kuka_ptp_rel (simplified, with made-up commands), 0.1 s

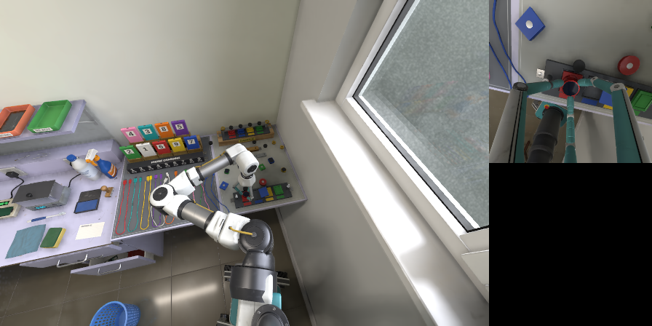R joints 87 14 93 129 -84 -98 34, 118 -504 49, 1 4 -100, -100 -5 -1, 34, tips 0 -22 199, 20 12 199, -21 12 199. Torso joints 265. Base. Head -84 56. Camera 82 -78 997, 6 -55 -83, -99 -11 0

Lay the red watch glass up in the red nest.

GRIP(19.3)
SET_thumb({thumb_x 0.0, thumb_y -0.2, thumb_z 1.0})
SET_index({index_x -0.7, index_y 1.3, index_z 0.3})
